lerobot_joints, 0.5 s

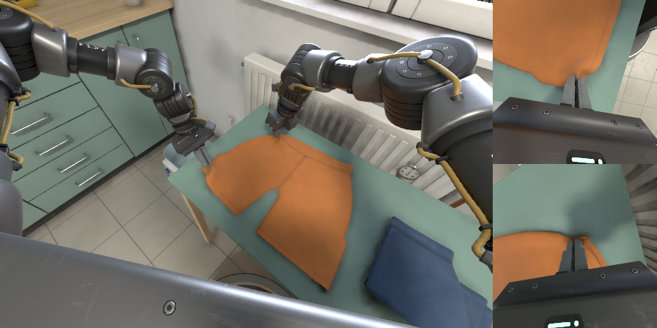R joints 95 -7 -121 54 -53 18 -68, 654 11 25, 14 16 -98, 73 -68 0, 3. L joints 102 36 -124 105 -48 20 39, 476 211 35, -18 -32 -93, -87 50 0, 4. Torso joints 576. Base. Camera 122 15 562, 57 11 -81, 19 -98 0
{"right_j1.pos": 94.8, "right_j2.pos": -7.0, "right_j3.pos": -121.5, "right_j4.pos": 54.3, "right_j5.pos": -53.4, "right_j6.pos": 18.1, "right_j7.pos": -68.2, "right_grip.pos": 2, "left_j1.pos": 102.2, "left_j2.pos": 36.5, "left_j3.pos": -123.8, "left_j4.pos": 104.8, "left_j5.pos": -48.5, "left_j6.pos": 20.1, "left_j7.pos": 39.0, "left_grip.pos": 3, "t1.pos": 575.8, "forward.pos": 0.0, "left.pos": 0.0, "turn_left.pos": 0.0}

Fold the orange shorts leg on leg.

{"right_j1.pos": 98.0, "right_j2.pos": 2.4, "right_j3.pos": -116.4, "right_j4.pos": 70.7, "right_j5.pos": -51.0, "right_j6.pos": 8.6, "right_j7.pos": -64.0, "right_grip.pos": 4, "left_j1.pos": 107.7, "left_j2.pos": 34.1, "left_j3.pos": -119.8, "left_j4.pos": 112.7, "left_j5.pos": -52.8, "left_j6.pos": 18.2, "left_j7.pos": 49.1, "left_grip.pos": 3, "t1.pos": 576.0, "forward.pos": 0.0, "left.pos": 0.0, "turn_left.pos": 0.0}
